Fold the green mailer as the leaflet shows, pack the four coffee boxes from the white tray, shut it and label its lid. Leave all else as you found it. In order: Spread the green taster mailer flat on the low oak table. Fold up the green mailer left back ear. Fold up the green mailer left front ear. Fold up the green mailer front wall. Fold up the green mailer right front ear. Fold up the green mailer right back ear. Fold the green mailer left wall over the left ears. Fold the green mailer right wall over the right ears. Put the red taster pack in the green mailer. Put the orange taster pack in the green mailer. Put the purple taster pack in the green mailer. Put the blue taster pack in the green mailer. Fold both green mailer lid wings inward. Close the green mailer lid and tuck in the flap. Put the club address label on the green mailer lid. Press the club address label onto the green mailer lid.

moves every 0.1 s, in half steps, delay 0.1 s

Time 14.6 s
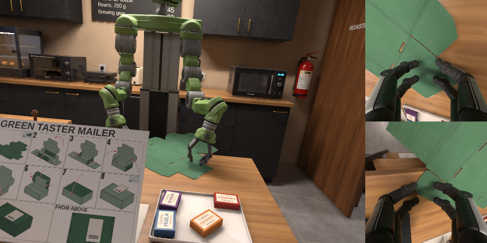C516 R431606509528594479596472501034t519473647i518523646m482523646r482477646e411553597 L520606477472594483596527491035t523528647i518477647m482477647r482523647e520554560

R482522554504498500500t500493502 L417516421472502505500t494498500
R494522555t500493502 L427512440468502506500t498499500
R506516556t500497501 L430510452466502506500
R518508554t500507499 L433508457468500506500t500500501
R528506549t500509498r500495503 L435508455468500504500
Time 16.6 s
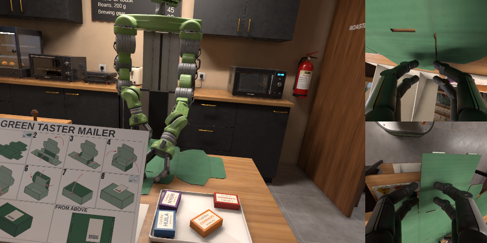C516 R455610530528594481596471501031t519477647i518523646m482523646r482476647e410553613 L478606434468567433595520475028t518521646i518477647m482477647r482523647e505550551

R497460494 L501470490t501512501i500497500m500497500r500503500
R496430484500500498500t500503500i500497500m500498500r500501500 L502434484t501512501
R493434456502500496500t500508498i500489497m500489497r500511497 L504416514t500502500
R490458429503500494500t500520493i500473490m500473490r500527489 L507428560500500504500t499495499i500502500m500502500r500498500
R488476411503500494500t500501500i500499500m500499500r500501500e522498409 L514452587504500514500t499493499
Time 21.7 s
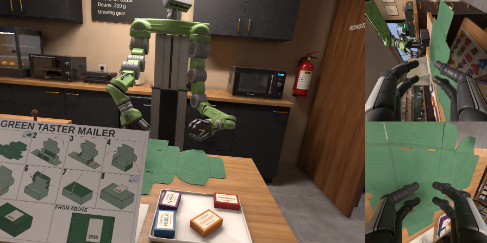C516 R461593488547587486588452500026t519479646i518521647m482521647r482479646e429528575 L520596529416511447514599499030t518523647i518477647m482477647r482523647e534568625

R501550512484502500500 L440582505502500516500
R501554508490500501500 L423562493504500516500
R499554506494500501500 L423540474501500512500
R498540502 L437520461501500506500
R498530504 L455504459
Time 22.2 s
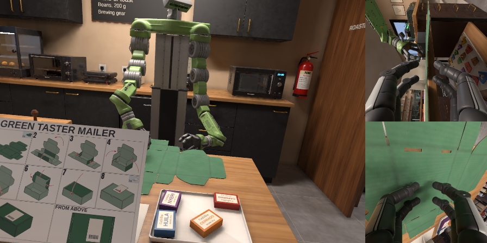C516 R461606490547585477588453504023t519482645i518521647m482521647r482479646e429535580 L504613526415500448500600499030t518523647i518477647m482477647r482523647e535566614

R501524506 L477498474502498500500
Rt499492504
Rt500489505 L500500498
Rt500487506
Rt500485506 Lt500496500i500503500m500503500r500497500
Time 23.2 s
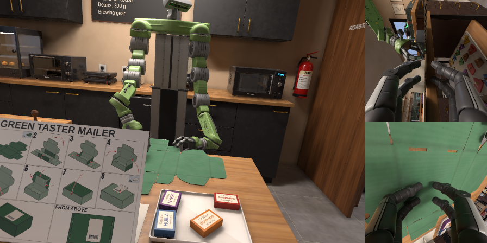C516 R460607490546585477588453504019t519486644i518521647m482521647r482479646e429534579 L500613521415502448502600500018t518517647i518482647m482482647r482518647e534565611

Rt499477506 L496482500497500458500t500494500i500505500m500505500r500495500
Rt499476506 L494476499497500452500t500494500i500505500m500505500r500495500
Rt499475506 L492474499496500446500t500494500i500505500m500505500r500499500
Rt499475506 L488474499496500444500t500495500i500501500m500505500r500499499
Rt499474505 L484476500496500444500m500505500
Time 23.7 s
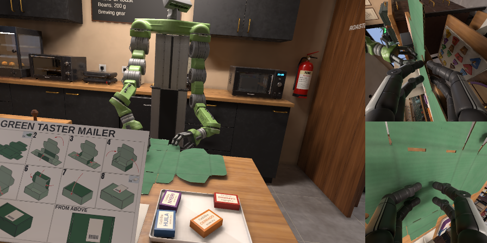C516 R461606490546585477588453504021t518484645i518521647m482521647r482479646e429534579 L500609522423536447544590497002t518506647i518488647m482490647r482517648e528568628

Rt499474505 L482478500496500444500t500499499m500505500
L480478498494500444500t500491495i500515494m500511494r500479492
Rt499474505 L476480499494500444500t500484491i500527487m500521487r500466484
L474482499496502444500t500478487i500535480m500527481r500456476
L474484501496502444500i500535479m500519487r500462479
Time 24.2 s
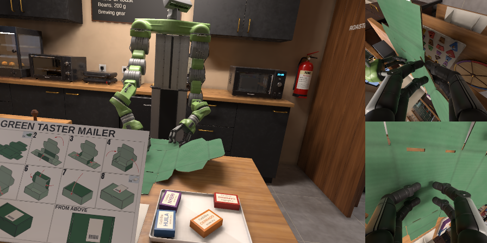C516 R461606490546586477588453504022t518482645i518521647m482521647r482479646e429534579 L496605522446564445578562495000t519503646i518488647m482502642r482518648e526568633

L472488501496502442500m500517488r500464480
L470492501496502442500r500464481
Rt499474505 L470494501496502442500
L470498501497502442500
L468500502497502442500
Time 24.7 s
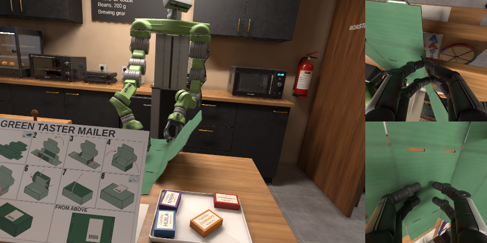C516 R461606490546585477588453504023t518482645i518521647m482521647r482479646e429534579 L491602522487580441599511493000t519503646i518489647m482502641r482516647e522566629

Rt499474505 L468504502497502442500
L468508502497500442500
L470510501497500442500
L470514501499502442500
L472518501499502442500
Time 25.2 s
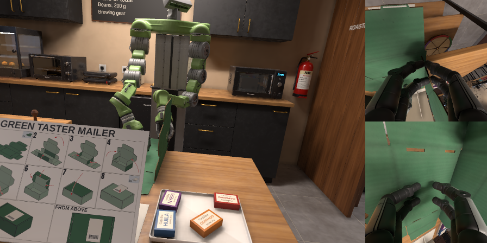C516 R461606490547585477588453504023t518482645i518521647m482521647r482479646e429534579 L485602523527574438592461494000t519503646i518489647m482502641r482515647e512565621

Rt500473505 L474520501499502442500
L476524501499500442500
L478526500500500444500
L480528502500500446500
L484526502501502452500
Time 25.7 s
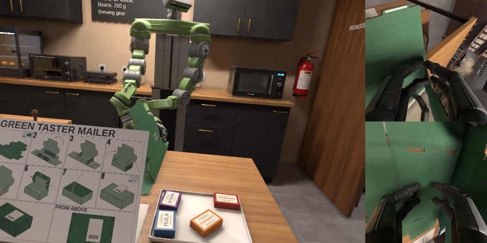C516 R461606490547585476588453504023t518482645i518521647m482521647r482479646e429534579 L480605523559549436562422497000t519503646i518490646m482502641r482515647e497559612

L490522501502502462500i500532480m500519488r500467482
Rm500501500 L494522501503502473500
L496520500504500485500t499480488m500516490r500463480
Rm500503500 L498516500506502495500
L504508500508502515500
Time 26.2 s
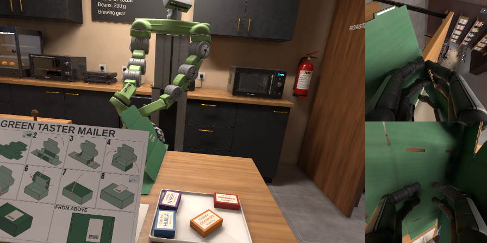C516 R461606490547585476588453504023t518482645i518521647m482519646r482479646e429534578 L479607523569533436543410500000t519504646i518490646m482506640r482519649e489555608

L508500499508502535500
Rm500503501 L514494498507502547500
Rm500501501 L518490498508502549500t499483490i500524487m500512492r500471486
Rm500499500 L520490498508500551500t500494497i500508496m500506497r500491497
L522490498508500551500t500501500i500499500m500501500r500502501
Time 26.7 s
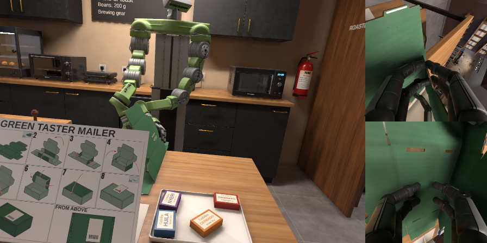C516 R461606490547585477588453504023t519482645i518521647m482522647r482479646e429534579 L480605523554554436569427496000t519504646i518491646m482503641r482517648e502561615

L522492498508500551500t500501500i500499500m500501500r500503500
L522494498508500551500t500502500i500498500m500499500r500503500
Rt499473504 L524496497506500552500t500502499m500497500r500502499
L524496497506502552500t500507499i500494499m500491501r500504499e541512528
L524498497506502550500t499515499i500489500m500482504r500508498e537512528
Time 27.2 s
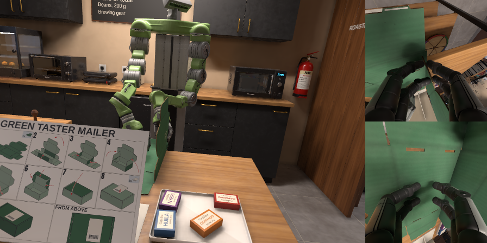C516 R461606490547585477588453504023t518481645i518521647m482521647r482479646e429535579 L486602523519577439596471493004t519508646i518488646m482502640r482522648e517565624

L524498497504500552500t499512500i500490500m500481505r500507498e531508527
Rt500474505 L524500495504500552500i500495501m500484505r500505498e527504527
L526502497504500552500r500500499e523504526
L526506497504500552500m500495501r500498500e519504522
L522508498503500548500r500496501e514504519
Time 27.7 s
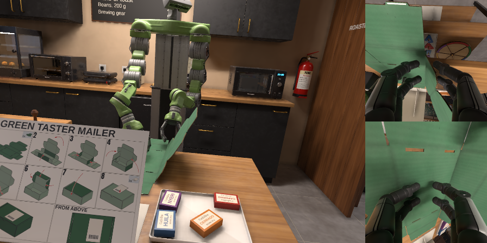C516 R461606490547585477588453504024t518481644i518521647m482521647r482479646e429535579 L491602522481580443598518493026t519521646i518479647m482481646r482529646e524567631

Rt500475506 L514504496501500530500r500495500e507502509
L506502497501500512500r500495500e502500504
Lr500495500
Lr500496500
hold
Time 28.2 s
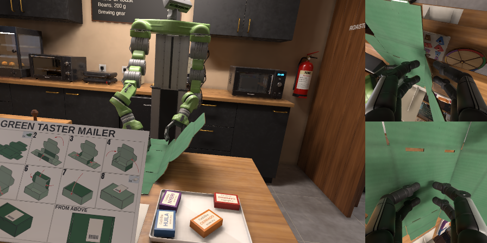C516 R461606490547585477588453504024t519481645i518521647m482521647r482479646e429535579 L493602522466575444593536493026t519521646i518479647m482480646r482523647e525567632

hold
hold
Rt500475505 L500504496
hold
hold
R499526508t499476505
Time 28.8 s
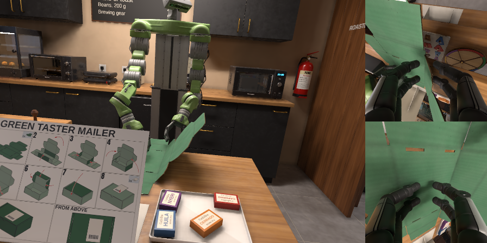C516 R461606490547585477588453504023t519481645i518521647m482521647r482479646e429535579 L493603522467576444593536493026t519521646i518479647m482480646r482521647e525567632

hold
R499502508t499475505i500501500m500501500 L500496514
R495458511 L500486540
R477432527490498499500t500476504i500502500m500502500r500498500 L496478555500500498500
R452432556478500500500t501494500 L486474554501504494500
R433450582472500501500t501514498 L475474543503508490500
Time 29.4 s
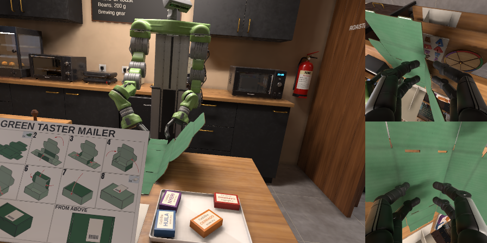C516 R456596494546584471588454507049t518457650i518522647m482523647r482478646e427541590 L493600530468577444594534493026t519521646i518479647m482480646r482521647e526567640

R425460589470500499500t501519497 L465474528505512487500
R425474583473502493500t500515497e477558615 L458478507506514485500e496496484
R430490574478506482500t500508498e479552601 L454482487508514485500
R443504563487508471500 L454486471511512487500
R457514549494510464500 L461488458513508490500
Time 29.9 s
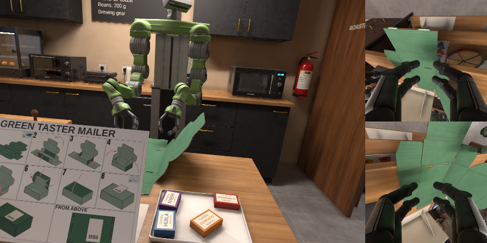C516 R439590514552571452584447514030t519477647i518523647m482523647r482477646e422555619 L482594531472583452596523484026t519521646i518479647m482480646r482521647e523565631

R466520540500510462500 L468492447513506494500
R470524536501510460500 L473496439512504497500
R472522535501510460500 L478498434512502501500
R474524535500510462500 L482500432512500503500
R474524535500510462500 L486500431513502505500
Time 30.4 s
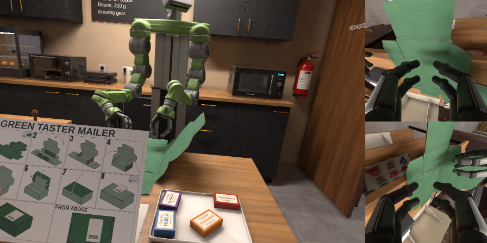C516 R432594522567552447564424507030t519477647i518523647m482523647r482477646e420558626 L475594517472588462596523483026t519521646i518479647m482480646r482521647e517561613

R474522533502510462500 L493502434513504509500
R474522533502510462500 L501504434512504515500
R476522533502512462500 L503506435512506519500
R478524533502512462500e496504504 L505508437512506519500e507464419
R481528532500510464500 L507508437512506519500
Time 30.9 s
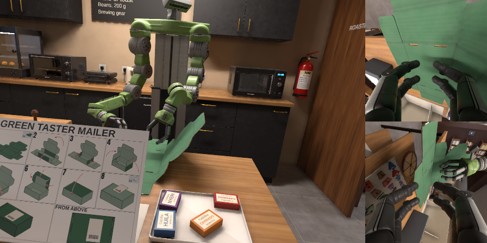C516 R425600530575527440535406501030t519477647i518523647m482523647r482477646e418561630 L473595499461589475592535483026t519521646i518479647m482480646r482521647e514551592

R501534528500508464500 L508516449510504517500
R531544523500506464500 L506532465508504513500
R557550506500504468500 L504546481505502508500
R572544480499502476500 L505546491
R568530458498500486500 L504540498500500502500
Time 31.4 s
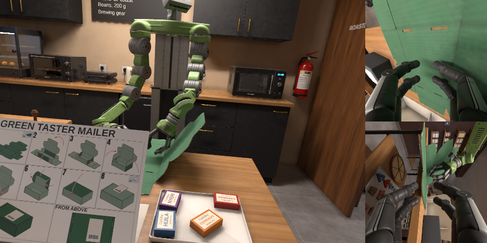C516 R433611533576502436502400500030t519477647i518523647m482523647r482477646e417564627 L474604489451586484587547483026t519521646i518479647m482480646r482521647e516540575

R551514450499500494500 L502532500
R530502460 L500524502t500502501
R512498481 L499520506t500505503
Lt500508504
Lt500511505
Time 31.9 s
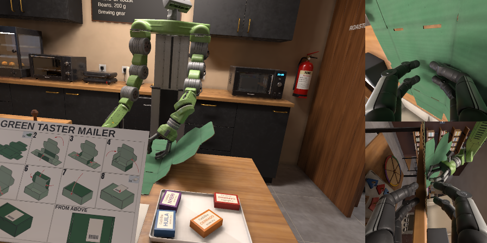C516 R440612525577499436499400500030t519477647i518523647m482523647r482477646e416563619 L475607488451585484587547483018t519514643i518479647m482480646r482521647e516538573

Lt500512505
Lt500514506
R500500498 Lt500515506
R500500496 Lt500516506
Lt499517506
R500502498 Lt499518505
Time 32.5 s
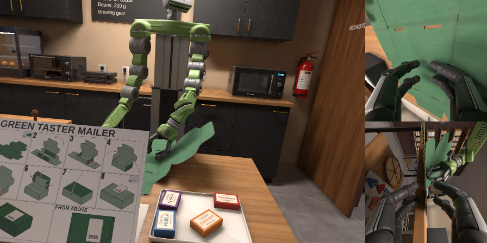C516 R440612525576500436500400500030t519477647i518523647m482523647r482477646e416563619 L475606488451585484587547483020t519515645i518479647m482480646r482521647e516538573

Lt499520505
Lt499521505
Rt500503500i500497500m500497500r500502500 Lt500521505
Rt500505500i500494500m500495500r500504500 Lt500522505
Rm500495500r500504500 Lt500523505
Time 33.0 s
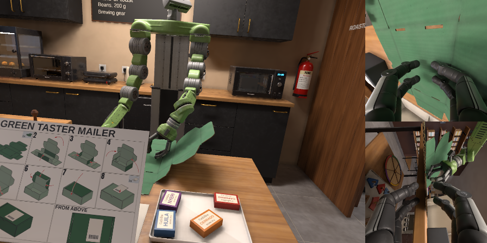C516 R440613525576500436500400500025t519480647i518521647m482521647r482478646e416563618 L475606488451585484587547483022t519517645i518479647m482480646r482521647e516538573

Rt500505500i500494500m500495500r500504500 Lt499523505
Rt500505500i500494500m500495500r500504500 Lt499524505
Rt500505500i500494500m500495500r500504500
R500500500t500505500i500494500m500495500r500504500
Rt500505500i500494500m500495500r500504500 L501522506498500500500t499524505
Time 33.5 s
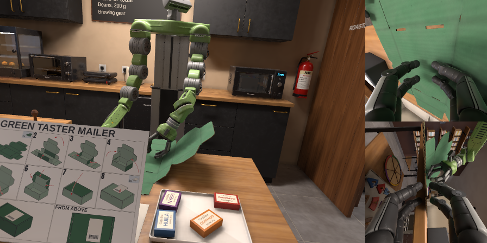C516 R440613525576500436500400500011t519486647i518513647m482515647r482484646e416563618 L474606488451585484587547483023t518518645i518479647m482480646r482521647e516538573

Rt500505500i500494500m500495500r500504500
Rt500505500i500494499m500495500r500504500
Rt500505500m500495500r500505500
Rt500499500i500499499m500495500 Lt499525505
Rt500499499m500499499r500505500
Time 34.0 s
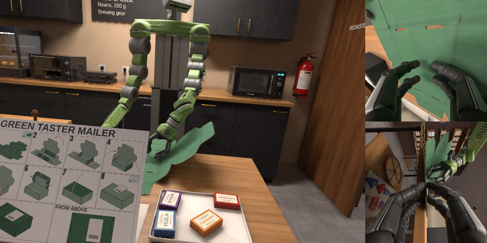C516 R440613525577500436500400500000t519492647i518508647m482508647r482490646e416563618 L474606488451586483587547483023t518518645i518479647m482480646r482521647e516538573

Rt500499499m500500499r500505500
Rt500506498i500494497m500493497r500505498
Rt500514494i500481491m500480491r500517491
Rt500521489i500471483m500470483r500527483
Rt500522488i500468480m500468480r500530481 Lt499526505
R500500500500500502500
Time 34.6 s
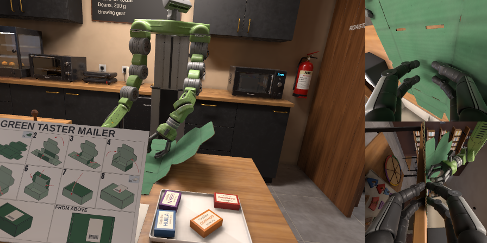C516 R440613525577500436500400500000t519493646i518506646m482506646r482493646e416563618 L474606488451585483587547483023t518518645i518479647m482480646r482521647e516538573

R500496500501500508500i500470481
R500492500502500516500
R502486500501500528500
R504482500502500538500
R506478499503500548500m500470481r500529482 Lt499527505
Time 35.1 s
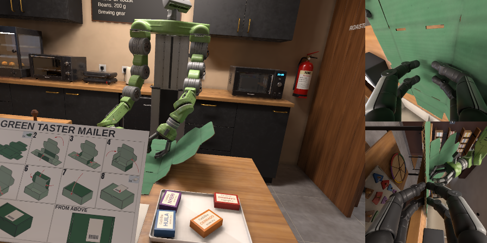C516 R440611525576512436514401499000t519494646i518506646m482505646r482492646e418563623 L474606488451586484587547483023t518518645i518479647m482480646r482521647e516538573

R508476499504500552500
R512474499502500554500
R514476498502500552500m500473483
R516478498504500552500
R520478498504498554500
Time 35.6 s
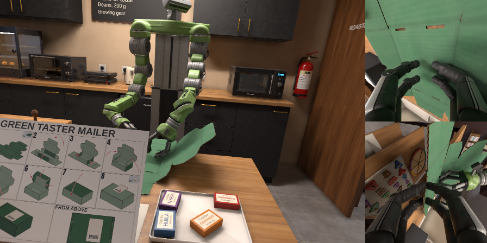C516 R442606525562546437556417495000t519494646i518506646m482503645r482490647e424561635 L474606488451586483587547483023t518518645i518479647m482480646r482521647e516538573

R522480498502498556500
R524482497502498554500
R524484497504500554500
R526486497504500554500
R528488497504498554500
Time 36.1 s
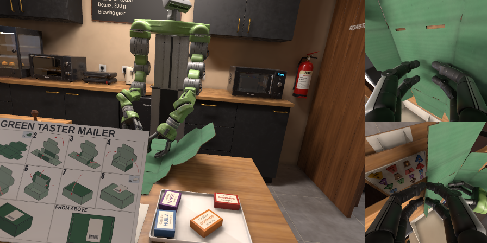C516 R446602524530573439590457493000t519494646i518506646m482503645r482490647e427556639 L474606488451586483587547483023t518519645i518479647m482480646r482521647e516538573

R528492497504498554500
R530494497504498554500
R530496497504498554500
R530498497504498554500
R532500496504498554500
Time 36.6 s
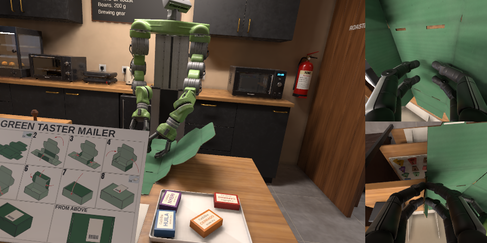C516 R451601524493581442600503492000t519494646i518506646m482503645r482490646e430554633 L474606488451586483587547483024t518519645i518479647m482480646r482521647e516538573

R532504496504498554500
R530506497504498554500
R530508497506500554500 Lt499525505
R530508497506500554500
R528512497506498554500t499521488m500475484 Lt499524505
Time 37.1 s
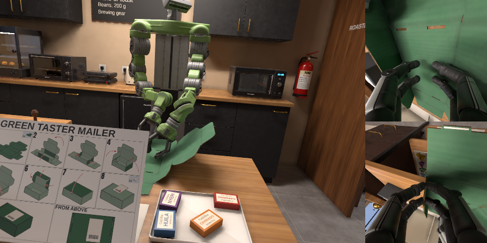C516 R456603524460572444589544493000t519493646i518506646m482503645r482490646e438553624 L475606488451586483587546483025t518520645i518479647m482480646r482521647e516538573

R526514499506498554500
R524514499504500550500 Lt500523505
R520514498505500546500
R516510498504498536500 Lt500522505
R512508499503498524500
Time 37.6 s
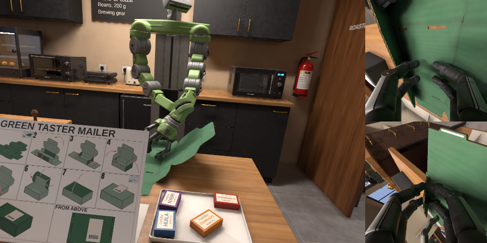C516 R460605523432550446562578495000t518493646i518506646m482503645r482490646e453551613 L475606488451586483587546483025t518520646i518479647m482480646r482521647e516538573

R508506499503498512500
R506504499502500502500 Lt500521505
R500498500502500484500
R494492501500498466500 Lt501520504
R490486501499498456500t500522487r500533479 Lt501520504
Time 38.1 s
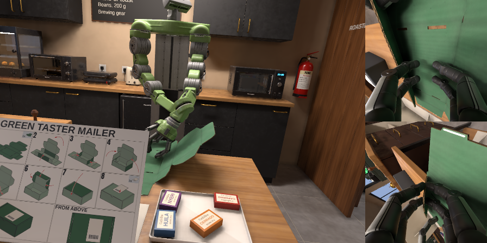C516 R460605523433551446563577495000t518493646i518506646m482503645r482490647e455550611 L475606488451586483587546483025t518520646i518479647m482480646r482521647e516538573

R486484502497500454500t500517491i500477487m500481489r500526486
R486486502497500454500t500506497i500491496m500493496r500509496 Lt500520504
R484486502497498454500t500499500i500501500m500500499r500499500 Lt500519504
R484488500499498454500t500498500m500501500r500498500
R482490500499500454500t500498500i500501500m500501500r500499500
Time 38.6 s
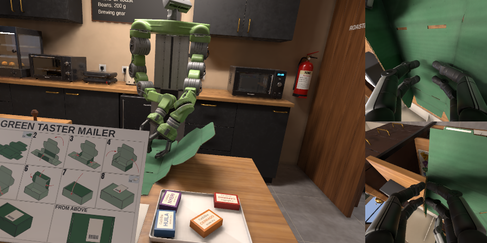C516 R456602524463574444591541494001t519491646i518509647m482504645r482487647e439553624 L475606487451586483587546483025t519520646i518479647m482480646r482521647e516538573

R480492500497500454500t500498499i500501499m500502500r500499499
R478496502497500454500t500495500i500505499m500508500r500497499 Lt500518504
R478498502497500454500t500489500i500512499m500514501r500491499e468512536 Le501508506
R478500502497500454500i500512500m500514501r500489499
R476502503497500454500i500508501
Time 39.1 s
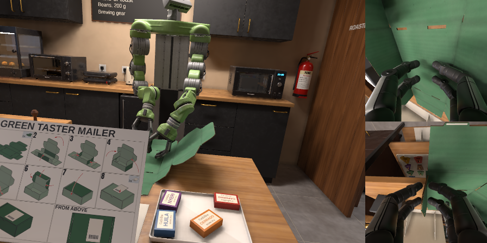C516 R452601524492581442600504493016t519484646i518515646m482513646r482481647e431554632 L475606488451585483587546483024t518519645i518479647m482480646r482521647e516538573

R476504501497500454500r500498500
R476506501497500454500m500502500r500503500 Lt500518505
R478506502497500458500
R486504502497500472500m500501500
hold
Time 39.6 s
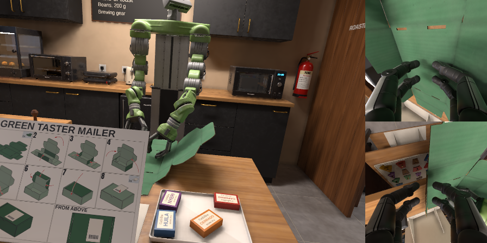C516 R447602524524576439593464493026t519479646i518521647m482520646r482479646e427556639 L475606488451586483587546483024t518519645i518479647m482480646r482521647e516538573

Lt501517505
hold
hold
hold
R487460506
R469424514502500500500t500502500i500497500m500497500r500502500 Lt500517504
